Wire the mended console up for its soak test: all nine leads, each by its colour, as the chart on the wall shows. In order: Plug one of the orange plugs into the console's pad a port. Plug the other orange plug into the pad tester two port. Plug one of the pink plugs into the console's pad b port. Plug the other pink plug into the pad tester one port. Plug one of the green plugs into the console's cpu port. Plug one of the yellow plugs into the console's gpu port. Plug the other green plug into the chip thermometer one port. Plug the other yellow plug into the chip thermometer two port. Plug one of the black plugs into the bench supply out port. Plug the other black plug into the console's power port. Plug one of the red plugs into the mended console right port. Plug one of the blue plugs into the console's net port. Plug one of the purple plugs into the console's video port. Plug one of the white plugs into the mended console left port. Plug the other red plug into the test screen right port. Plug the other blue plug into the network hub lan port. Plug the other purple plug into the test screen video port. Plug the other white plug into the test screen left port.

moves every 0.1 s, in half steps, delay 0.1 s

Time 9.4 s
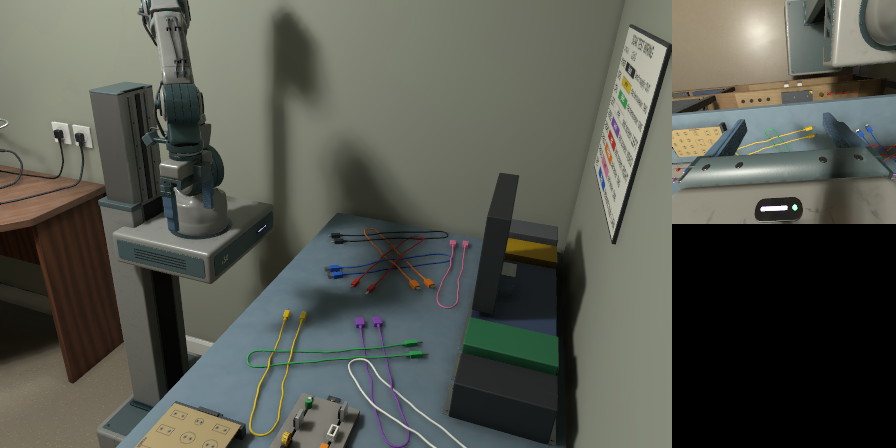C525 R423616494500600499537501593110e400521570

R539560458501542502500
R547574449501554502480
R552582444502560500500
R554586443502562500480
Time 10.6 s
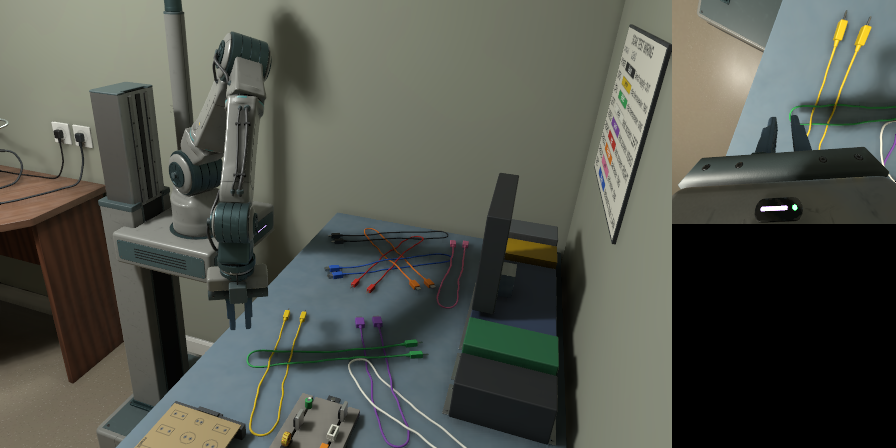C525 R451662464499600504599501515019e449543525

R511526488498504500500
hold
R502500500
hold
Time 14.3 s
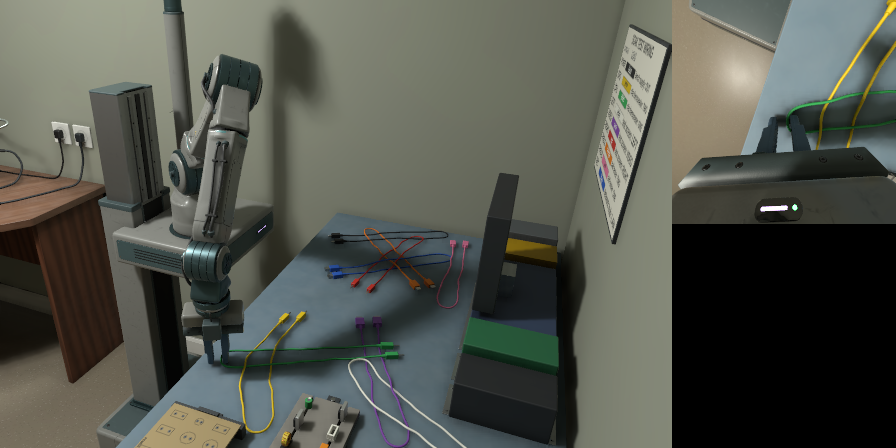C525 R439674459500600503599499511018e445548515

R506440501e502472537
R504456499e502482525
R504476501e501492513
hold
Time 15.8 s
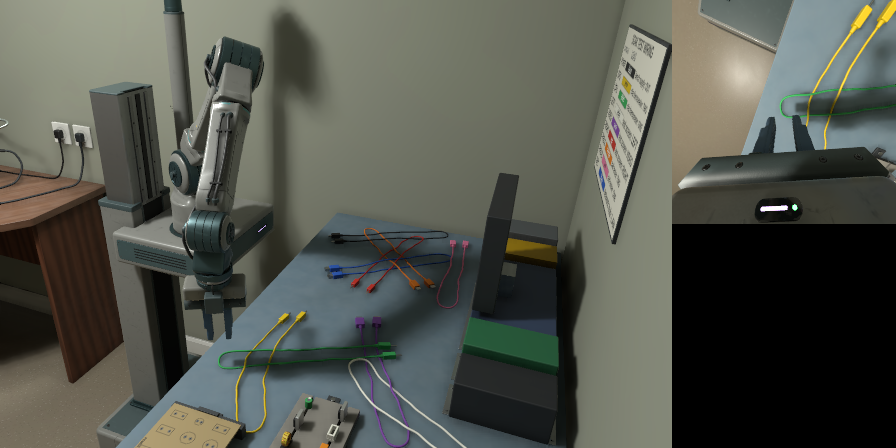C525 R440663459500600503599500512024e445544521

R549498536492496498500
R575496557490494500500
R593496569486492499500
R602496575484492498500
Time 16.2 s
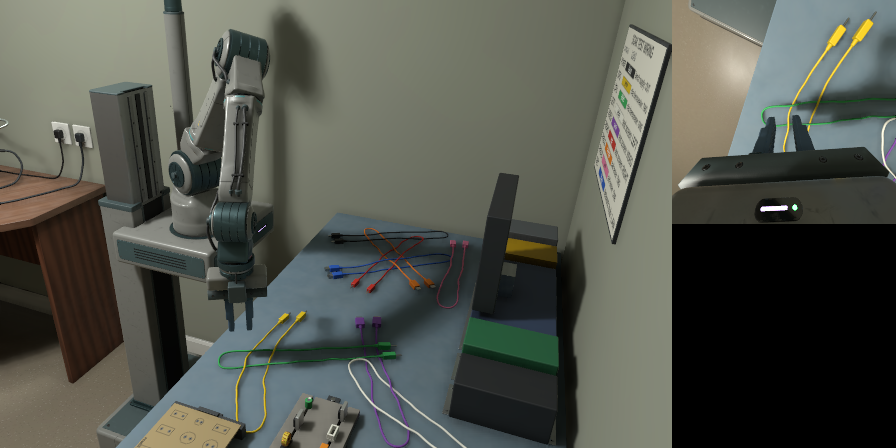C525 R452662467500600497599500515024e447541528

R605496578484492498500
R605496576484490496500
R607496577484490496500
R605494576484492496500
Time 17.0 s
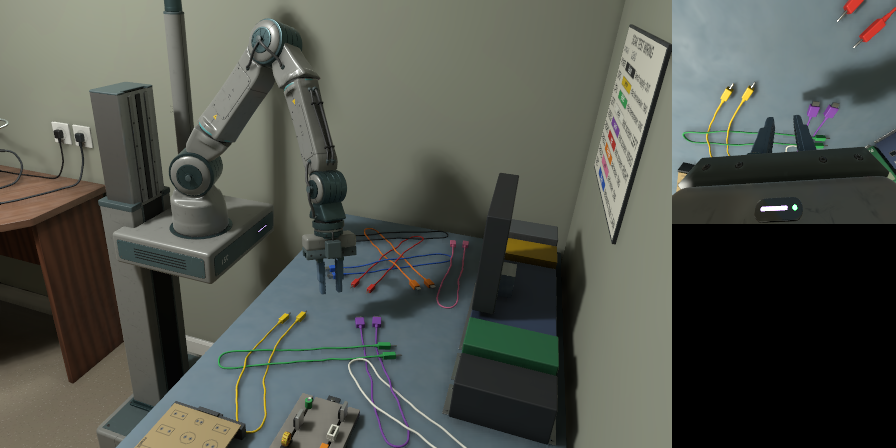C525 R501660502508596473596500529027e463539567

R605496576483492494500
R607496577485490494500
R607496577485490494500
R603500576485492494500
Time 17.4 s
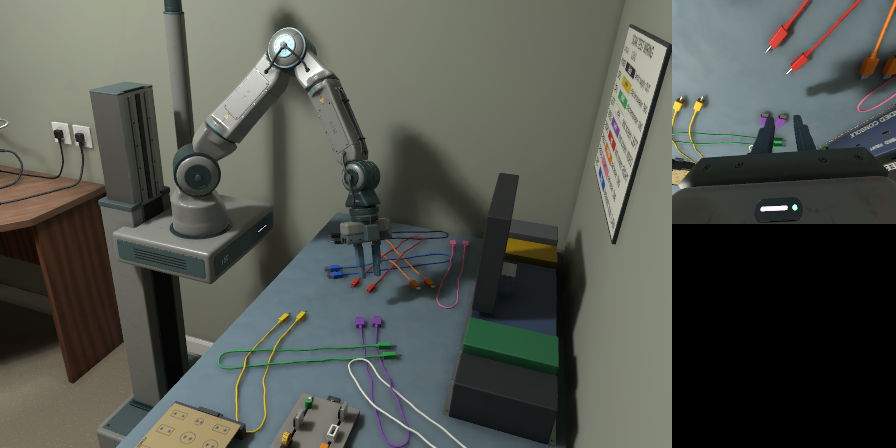C525 R524659518514592462594500535027e471546587

R600508573485492494500
R590522564489492495500
R577536555493494496500
R554546539495498497500
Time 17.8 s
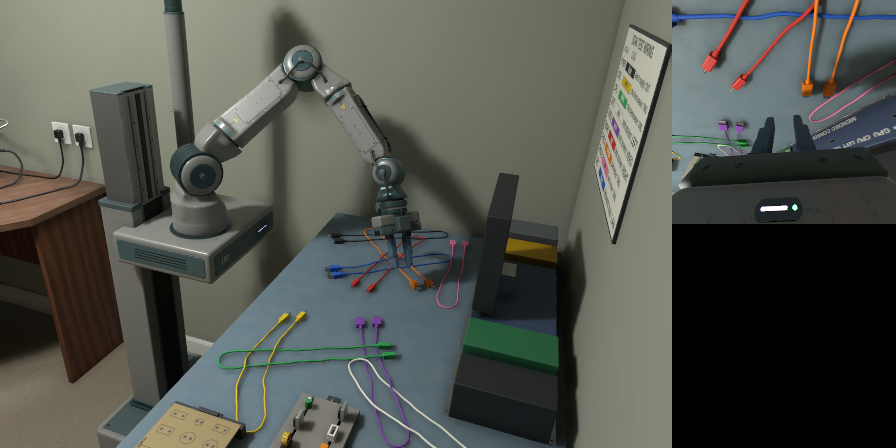C525 R544663532519587455592500539027e477559602

R535544527
R518528512
hold
hold
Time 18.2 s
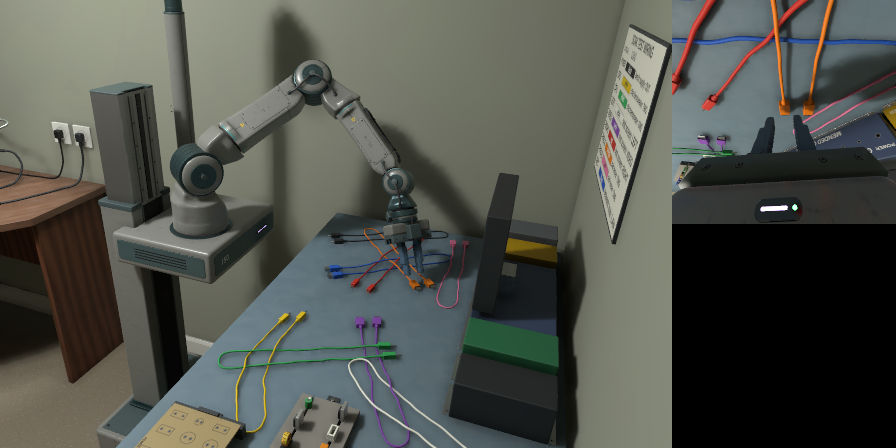C525 R549669535520587454592500540027e481566605

hold
hold
hold
R502514499505498503500
R504530499509498504500
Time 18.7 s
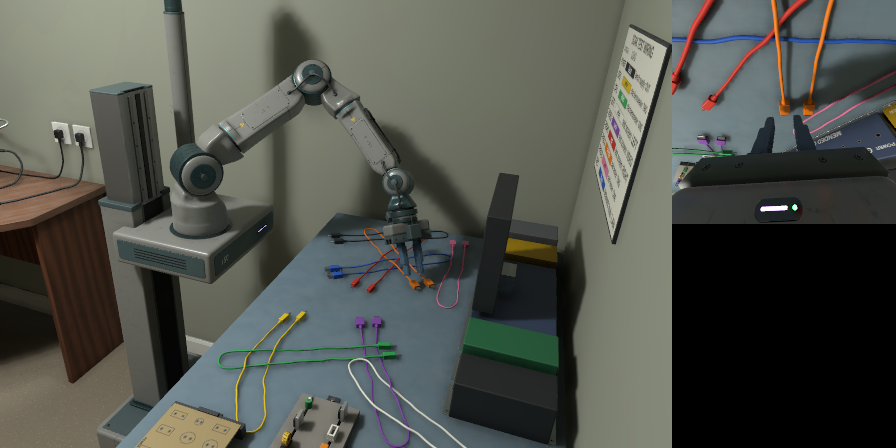C525 R549670535520587455592500540027e482566603

R505536497507500504500
R500532498
R500518500502500500500
R500506500502500500473
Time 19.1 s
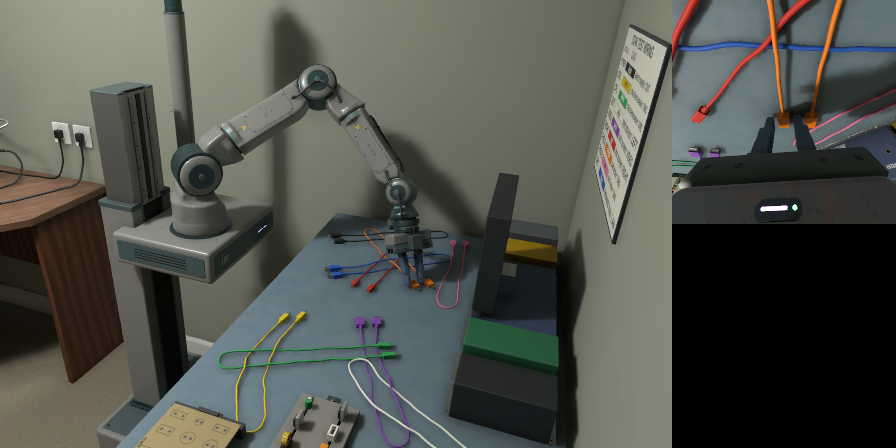C525 R549676535518589458592500540027e485568600

hold
hold
hold
R498496500
R498472501
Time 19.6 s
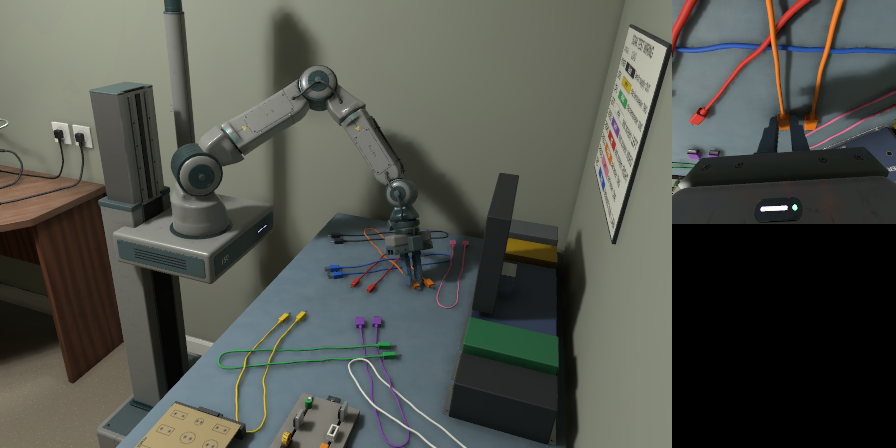C525 R550676535518589459592500540016e485568600

R499444498499494498500
R504424472499478498500
R510420439499460498500
R512444412499446498500
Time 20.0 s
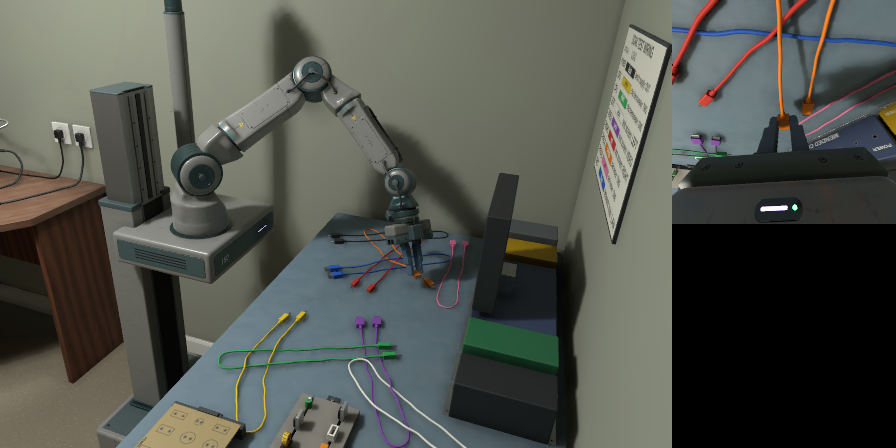C525 R550664531523589460587500550016e479556592

R515472403499438496500e479448351
R518494406499438496500e484472342
R521504410497442495500e480490339
R529520421499450494500e488514351
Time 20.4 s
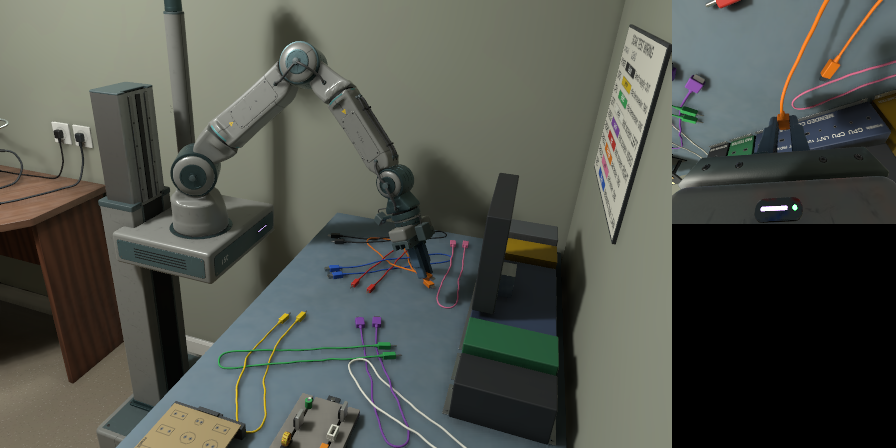C525 R553659512539588472558500582016e475549560

R536538433499462494500e500536370
R540548452501476496500
R536548469500488498500
R524534487
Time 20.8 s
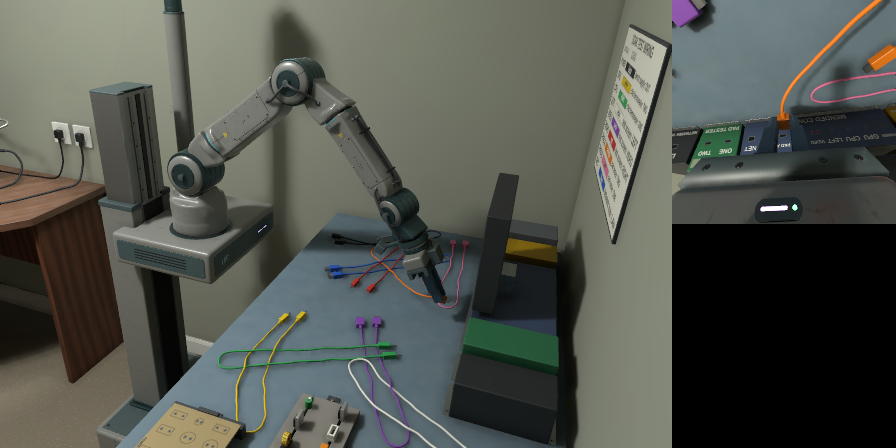C525 R560667498546587482536500593016e477558540

hold
R502502500
hold
hold
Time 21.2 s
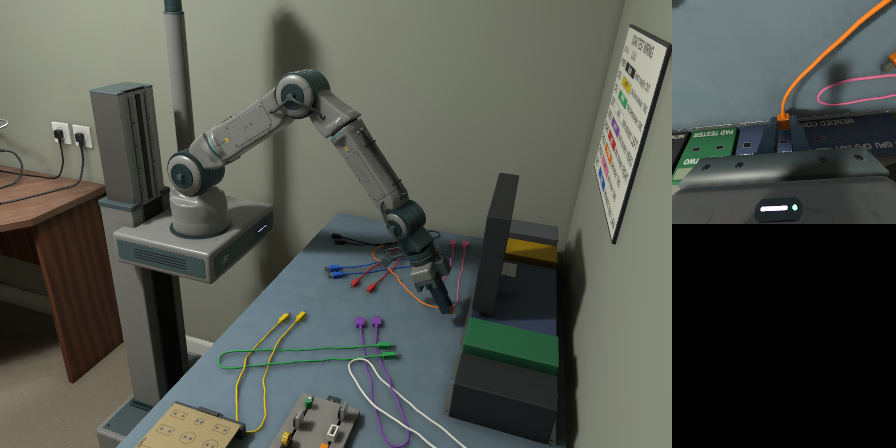C525 R562670498547587482536500593016e478560539

R512494491499498504500
R530486478498498508500
R532488479
R524496487
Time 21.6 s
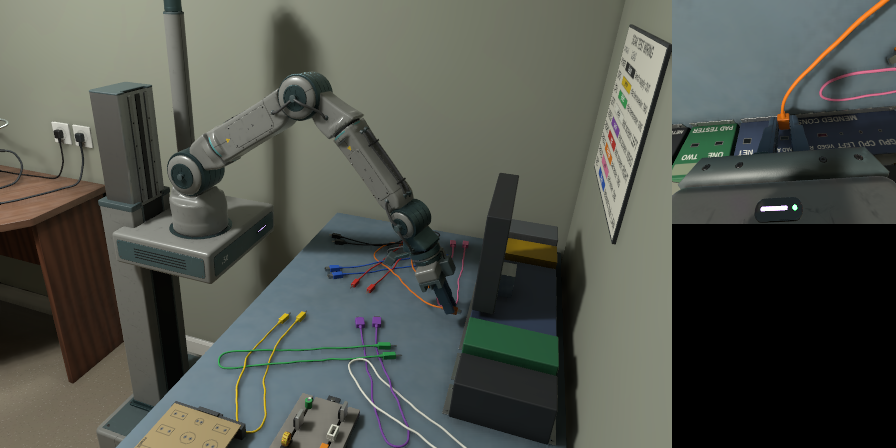C525 R566668495544588482535502594016e481563541

R516498493498500500500
R514500495
R515500495
R514500493500500498500
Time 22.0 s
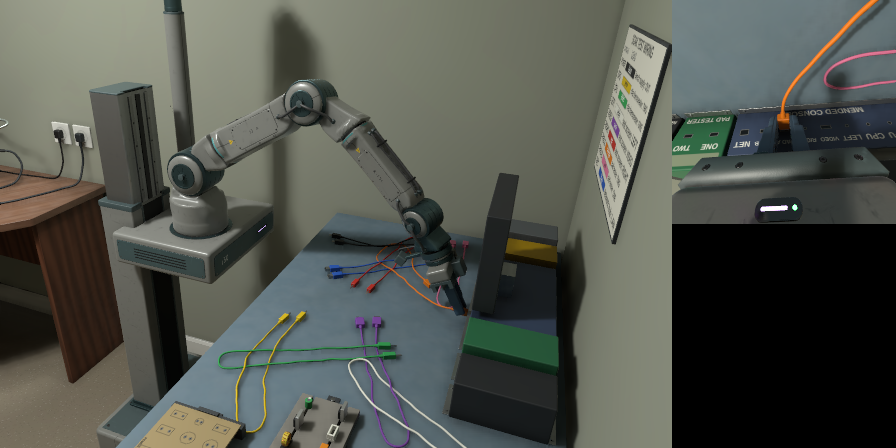C525 R569668493544588481535503594016e483565541

R518502492
R523502491499500496500
hold
R514502495
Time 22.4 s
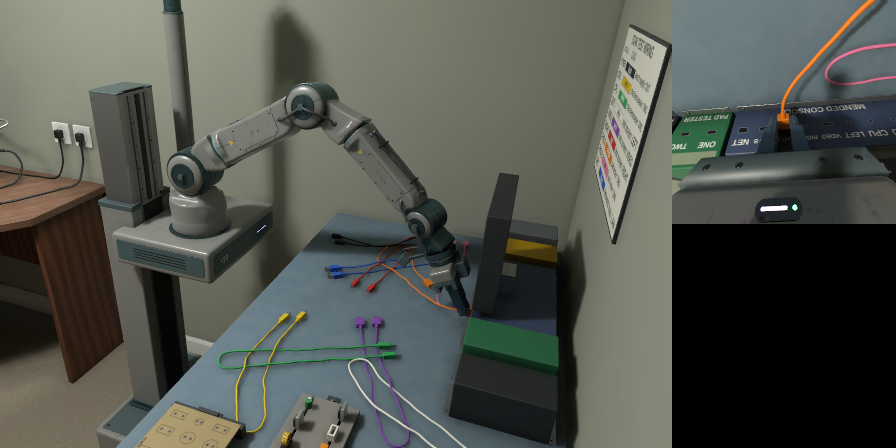C525 R571668493544588482535502594016e484567541

R507502497499500498500
R498500501498500500500
R493500503
hold
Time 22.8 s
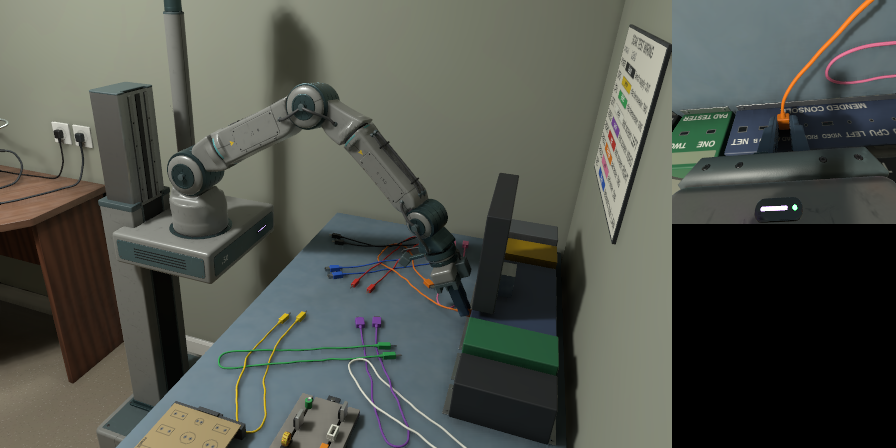C525 R571668493544588481535503594016e484566541

hold
hold
hold
R495500503501500502510
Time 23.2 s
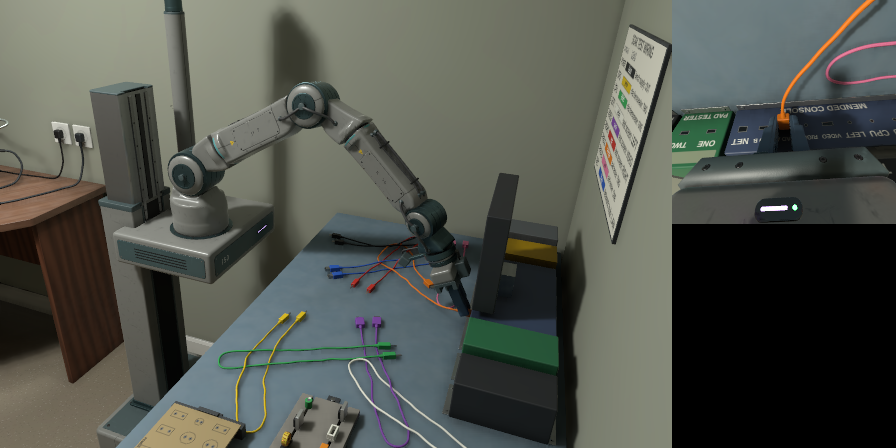C525 R571668493544588481535503594016e483566541

R495500503501500502507
hold
hold
R496494499
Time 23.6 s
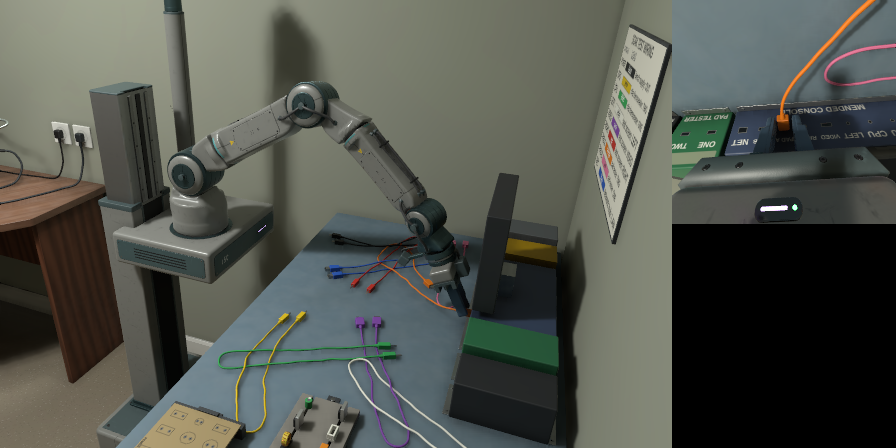C525 R570668493543588481535503594023e483566542

R485470505
R473448518500504500500
R463440545500520498500
R463452571500538498503
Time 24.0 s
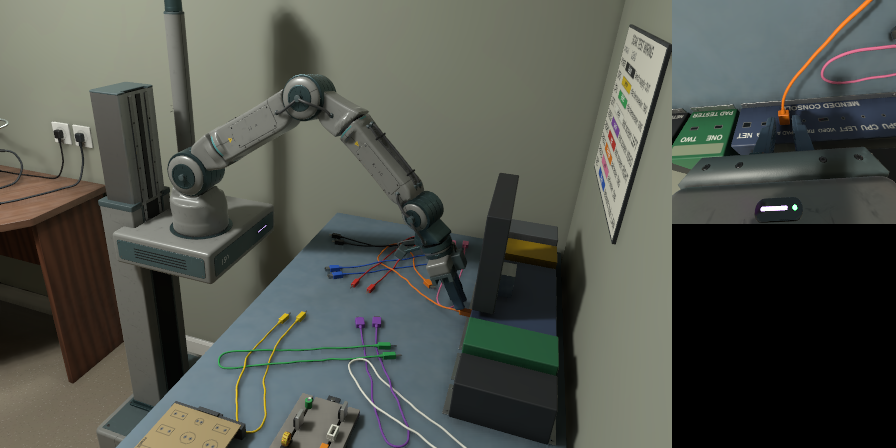C525 R567662494543588481536503593023e480561544

R472474592500552500500e505474645
R482496603498562500500e517504662
R487510606498566500500
R488518604497564497500
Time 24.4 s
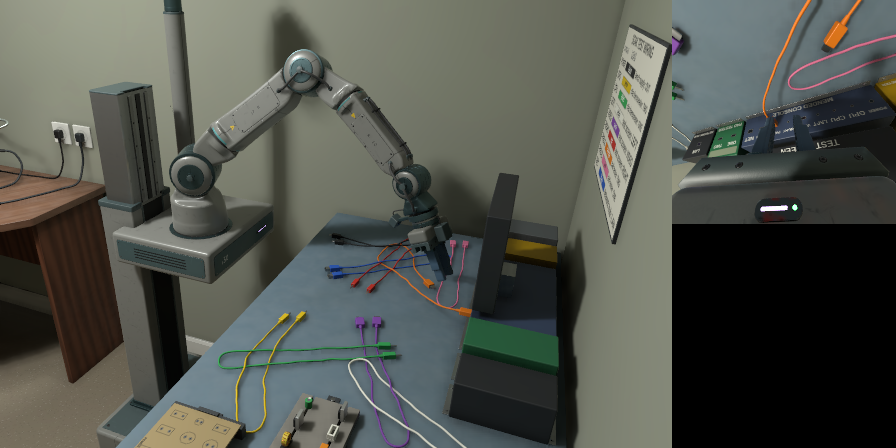C525 R561656512536587467565501576026e480554571

R486532595497552497500
R487544581496538499500
R489548557498522501500
R493542537500510500500
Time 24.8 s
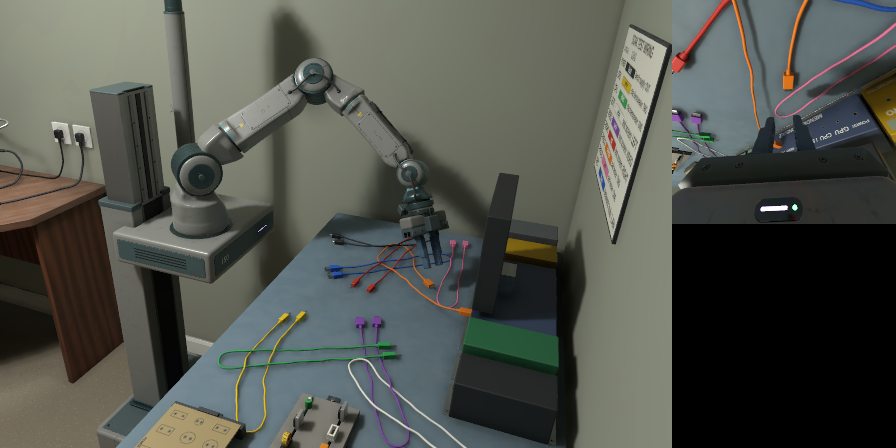C525 R559663534523586454590500544026e483568603

R496524516
R497508503500500500500
hold
hold
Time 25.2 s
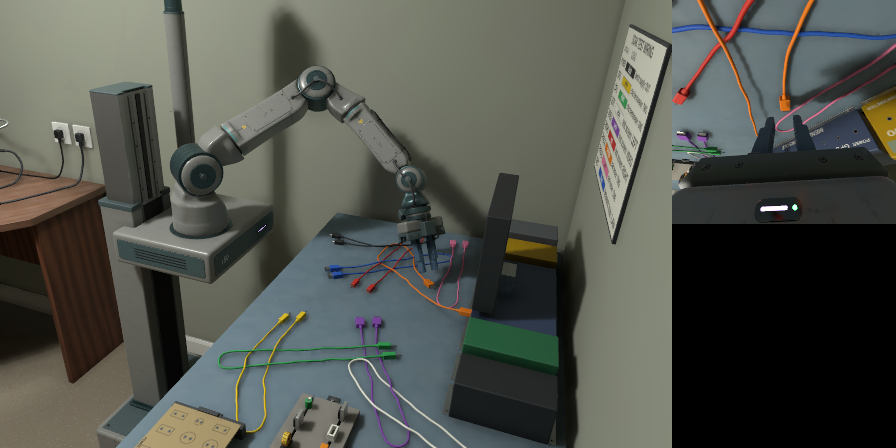C525 R558667537522586454591500542026e484570605

R504520501
R506540501500502500500
R506546501
R502536500
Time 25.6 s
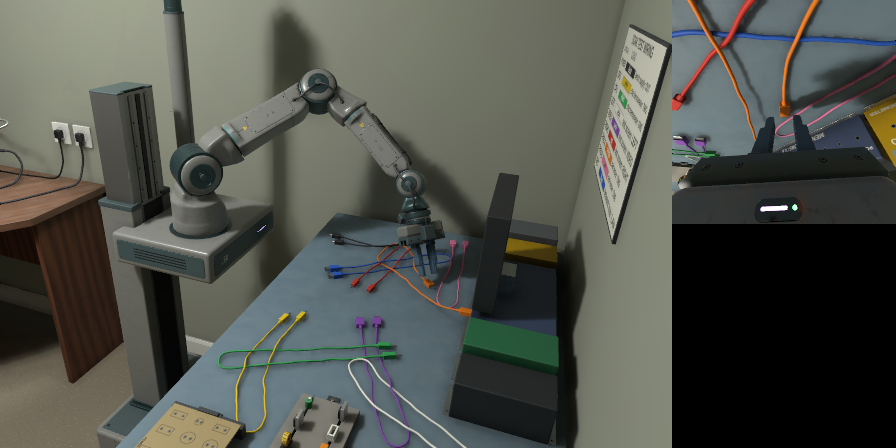C525 R559671537521586453591500542026e485572605

R500520500
R500508500500500500474
hold
hold
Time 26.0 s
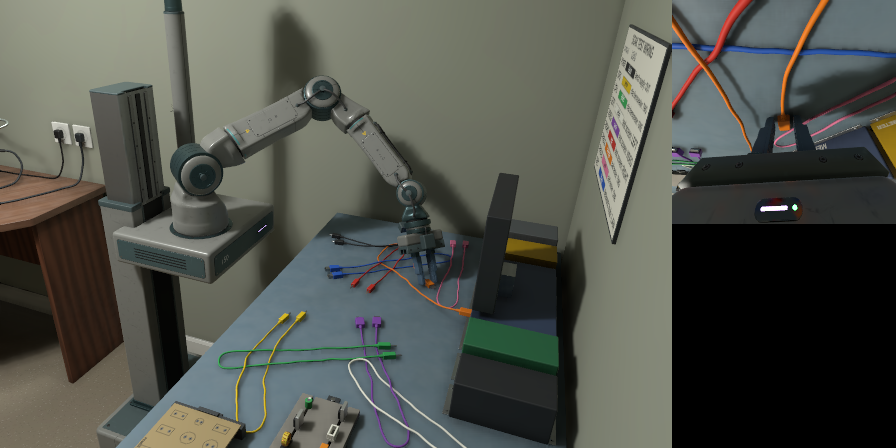C525 R559676537521586453591500541023e487576605

hold
R500494500
R498472500
R495446497500498500500
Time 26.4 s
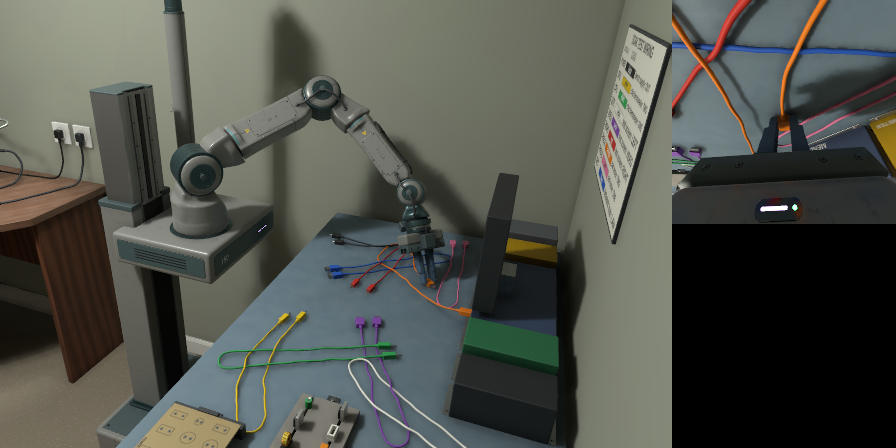C525 R559674537521586453591500541016e486574605

R492422473500490500500
R489412444500482500500
R482426411500476500500
R478452394502470500500
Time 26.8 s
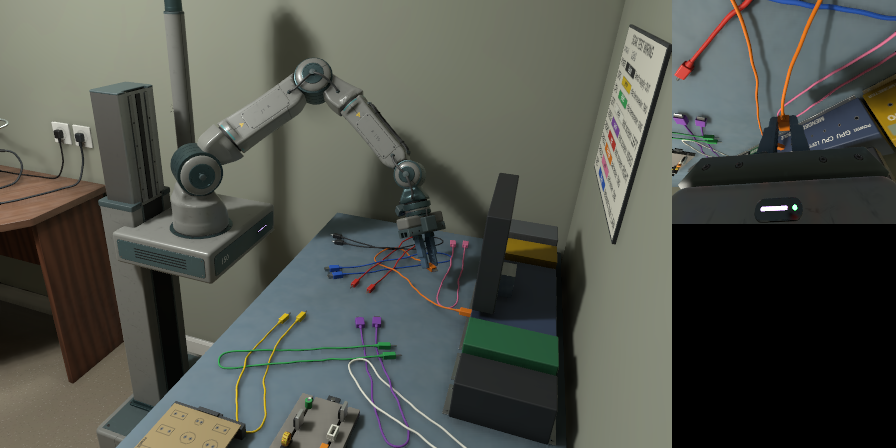C525 R556658527526586456586500552016e481560595

R476476383502466500500
R475492379502464499500
R475500381500464498500
R476500385500464498500e467482353
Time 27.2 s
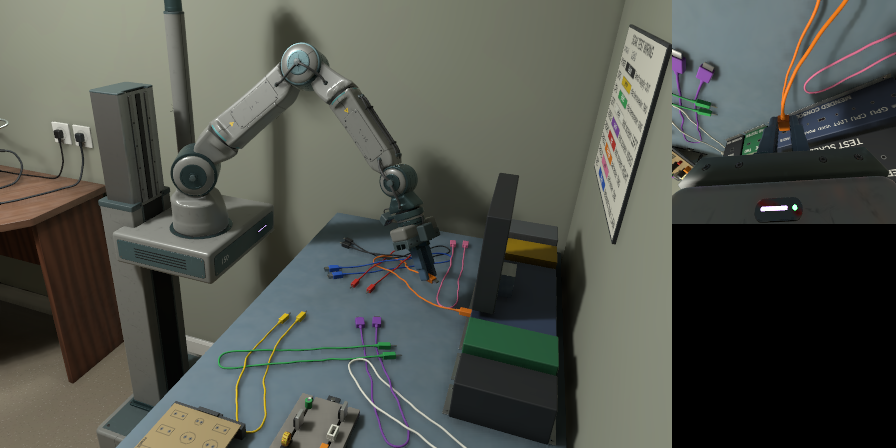C525 R551656505535586463572500569016e477551572

R477502388502466499500e460494357
R477504390502466499500
R477506388500468498500
R481510387500468498500
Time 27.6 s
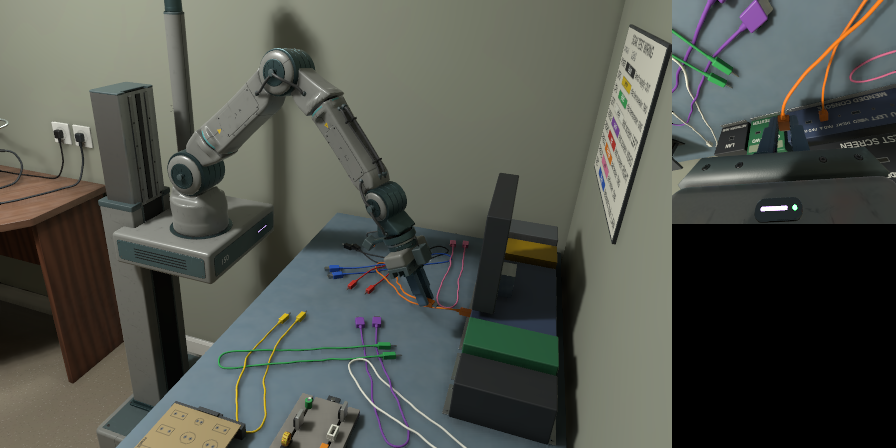C525 R545657478543586474551500586016e466550535

R495526400500472500500
R511544418500478500500
R525552446500488500500
R528546468500494498500
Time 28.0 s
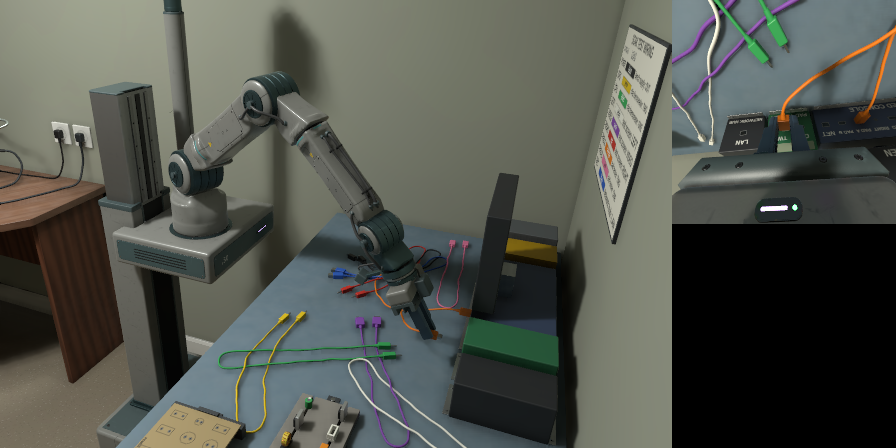C525 R546665461546587482536500593016e464562515

R520530486
hold
hold
hold
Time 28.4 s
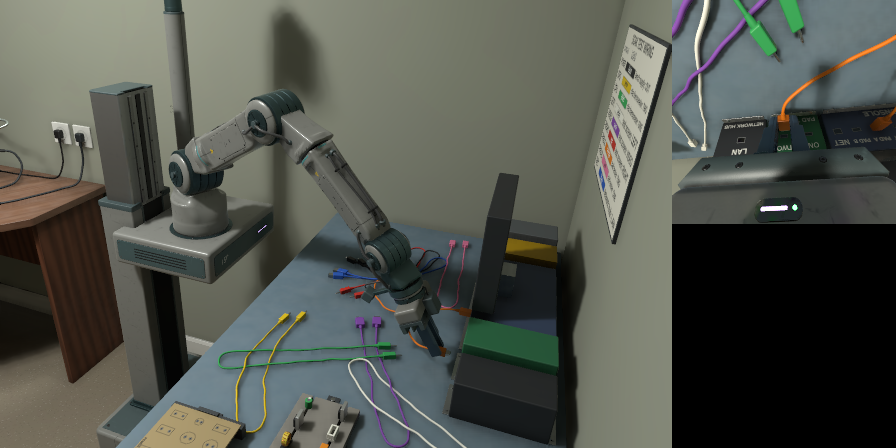C525 R549669459547586482535500594016e465567513

hold
R512502493499500504500
R522500485499498506500
R524502487
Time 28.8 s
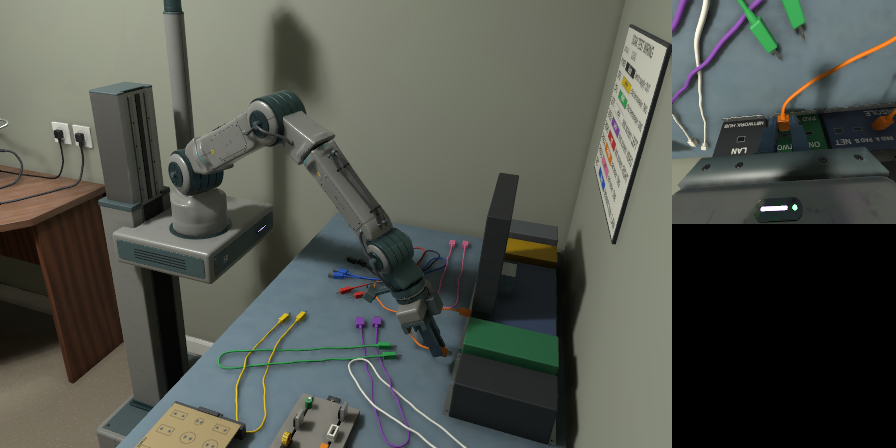C525 R551669458545587482534501594016e468569514

R517500490
R512500493
R515498495
R515500495
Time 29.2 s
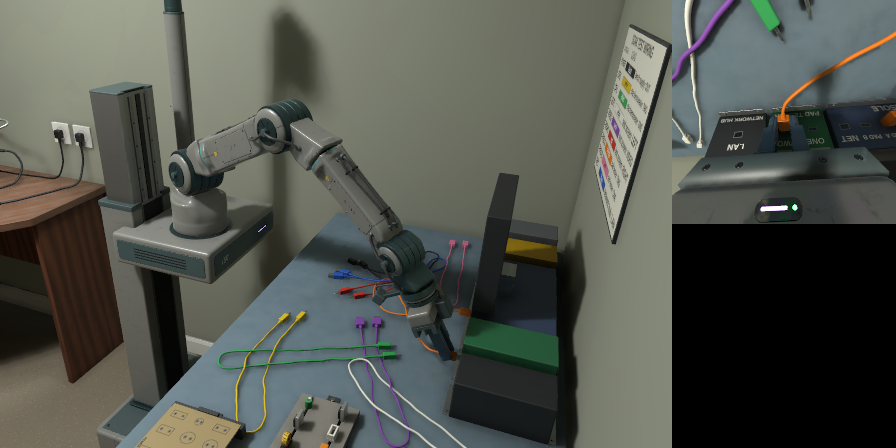C525 R554669456545588482534501594016e470572514

R518502494499500498500
R520502492
R523502491
R520502492
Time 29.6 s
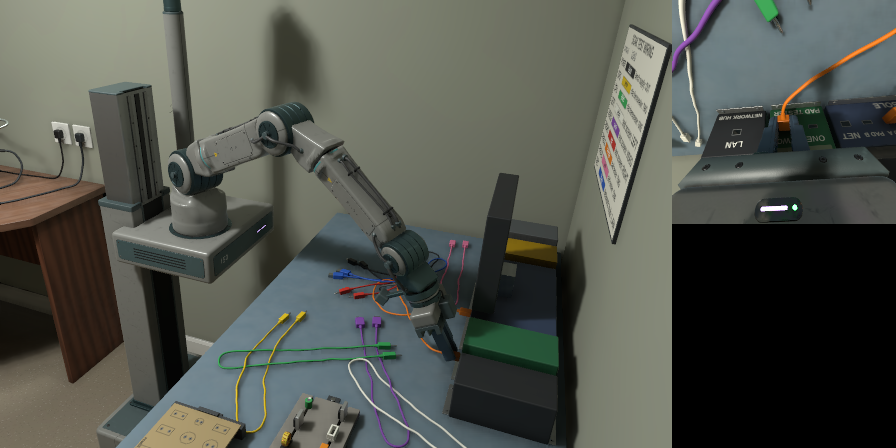C525 R556669455545588482534501594016e471574514

R514502495
R505502497
R498502501499500498500
R496502501500500500500
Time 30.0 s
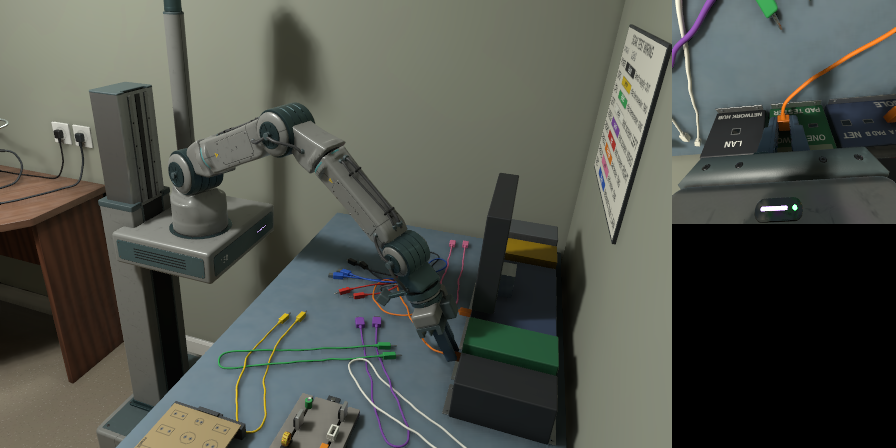C525 R556669455546587482535502594016e471573514

hold
hold
hold
R497502503500500500510
R497502503500500500507
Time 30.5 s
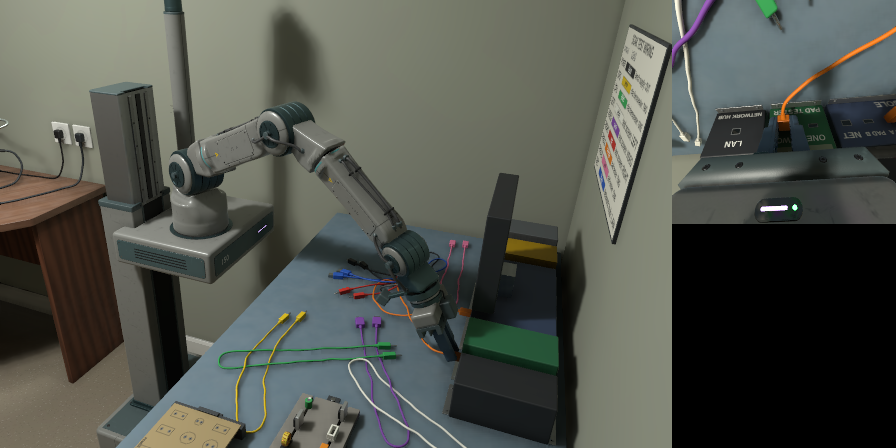C525 R556669455545587482535502594016e471573514

R498494501
R489476504
R479456511500498500500
R477440538500490500500
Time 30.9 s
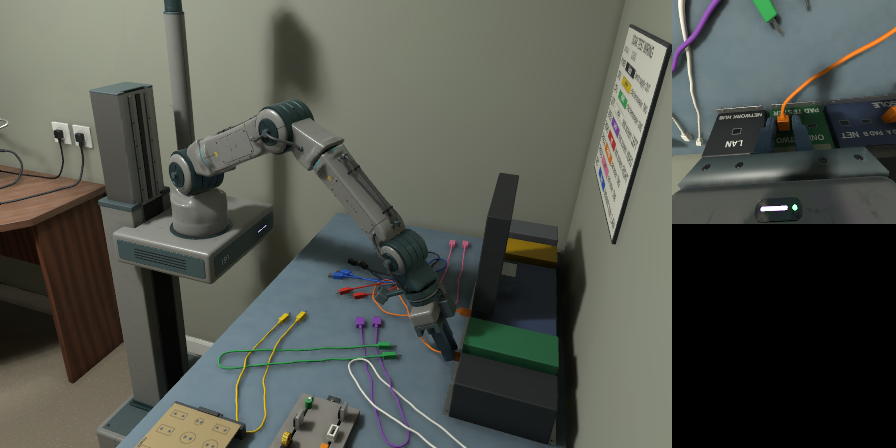C525 R554666456545587482535502594023e468568515

R484440570500480500500
R502460597500468500500
R521482614500460500500
R533496623502456500500
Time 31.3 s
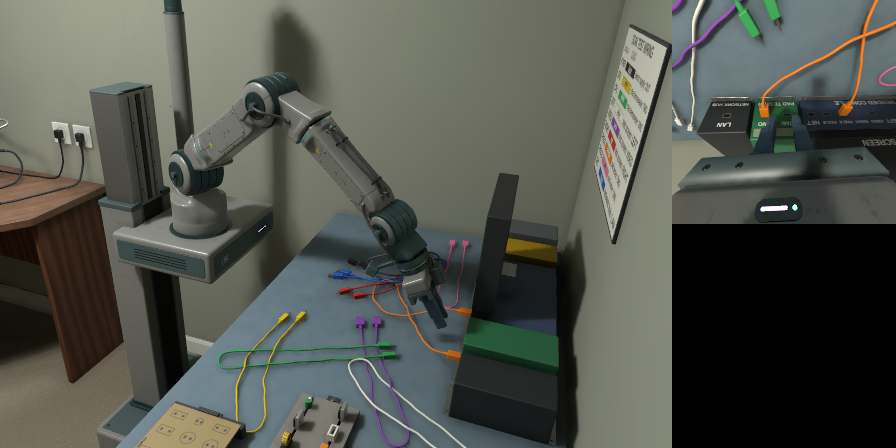C525 R552656472548587490518502598023e462557519

R536498626502456499500
R534500625500456498500
R534500625500454498503
R534500627500454498500
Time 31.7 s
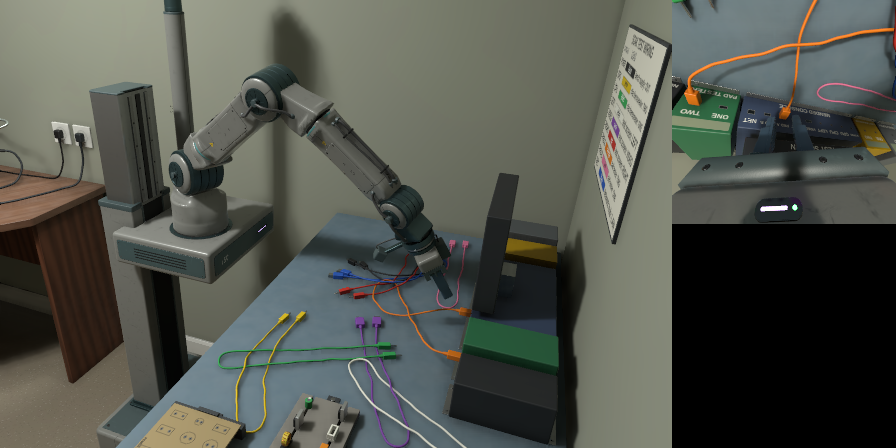C525 R560656499549587506485502599023e464556522

R532500625502456499500
R533500623502456499500
R533498623502456499500
R531498622500456498500
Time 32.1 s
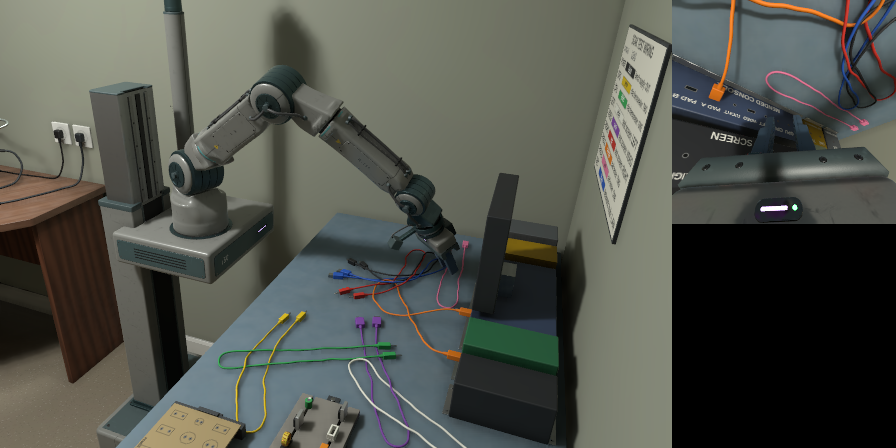C525 R568656525545586522454501589026e469559525

R530500624500456498500
R530500624502456500500
R531500622502456500500
R531500622502456499500e550536542
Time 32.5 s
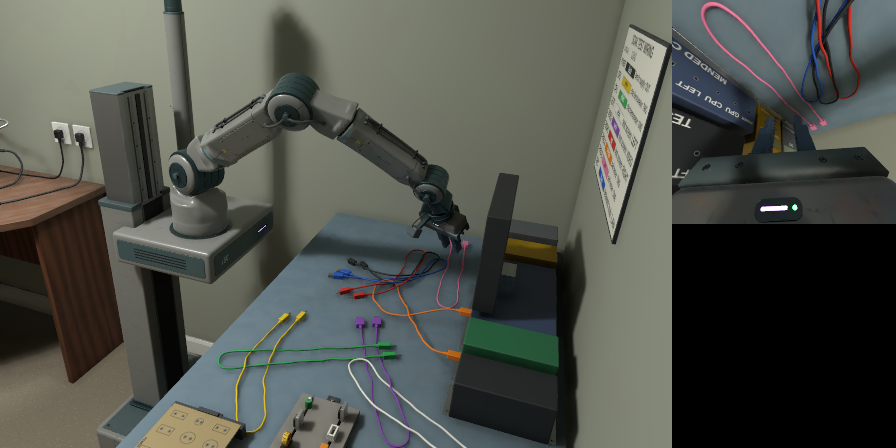C525 R574656548537586535431501572026e475563529

R529502620502456499500
R528506616502460499500
R526514609500464498500
R523528596500470500500
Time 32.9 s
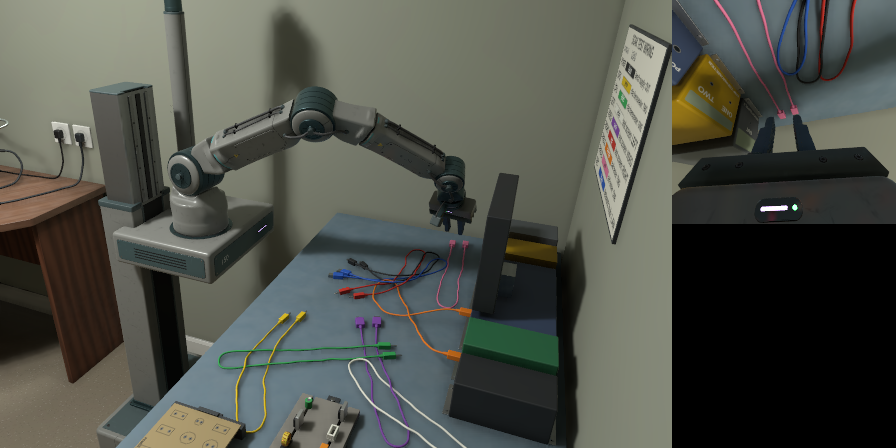C525 R581657577523586547410500544026e488575541

R520540581502478500500
R513544557502488500500
R508540537500496498500
R504524519500498498500
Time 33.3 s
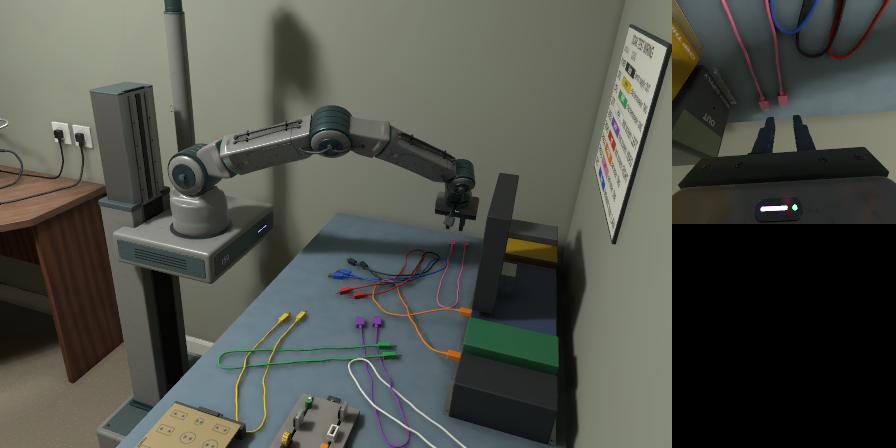C525 R585665592515586550405499530026e495585549

hold
hold
hold
hold
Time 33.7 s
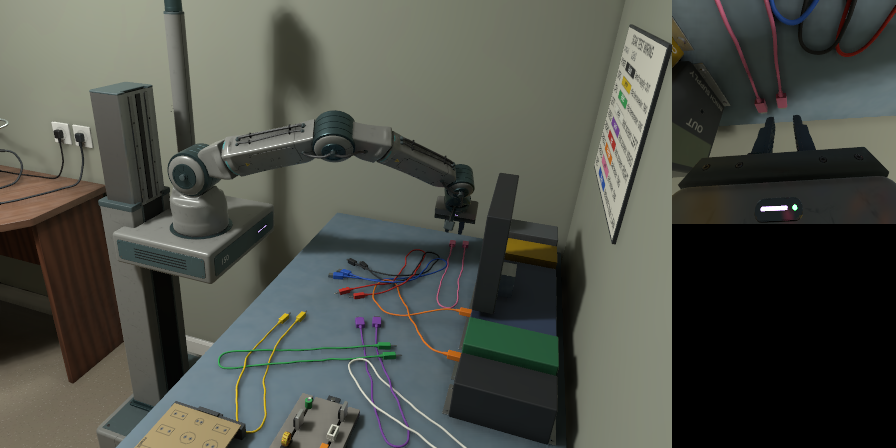C525 R585667594516585550404500530026e495586549

hold
R502522499496500501500
R504546499491500502500
R504554501
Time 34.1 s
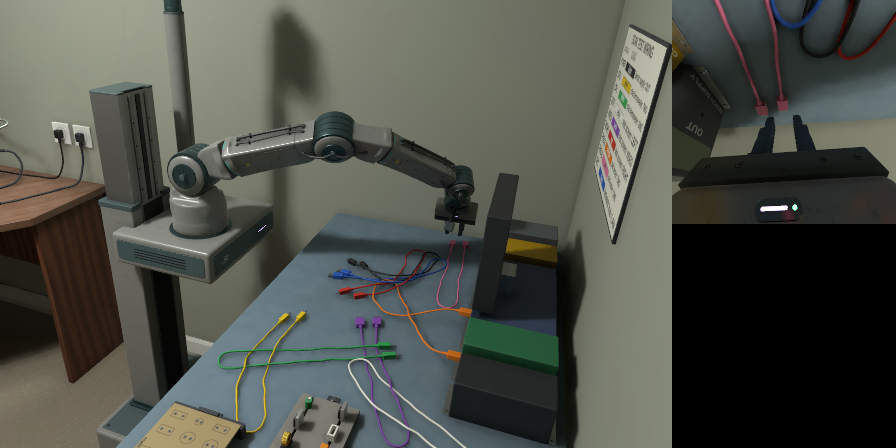C525 R586672594515587547404500530026e497588551

R502544500498500501500
R499526498
R500510500500500500474
hold
